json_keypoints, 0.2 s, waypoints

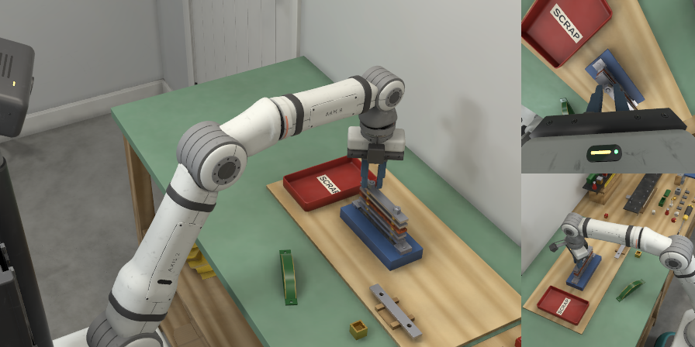R 634 61 130, 0 0 -100, 84 -54 0, 20. Base. Camera -150 -980 1154, 36 70 -62, 89 -46 -1
{"arm": {"points": [634.0, 61.6, 250.4, 617.4, 72.0, 130.4, 650.5, 50.5, 130.4]}, "base": [0.0, 0.0, 0.000]}

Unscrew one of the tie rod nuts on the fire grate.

{"arm": {"points": [634.7, 62.2, 251.1, 625.6, 68.3, 131.1, 643.0, 55.7, 131.1]}}
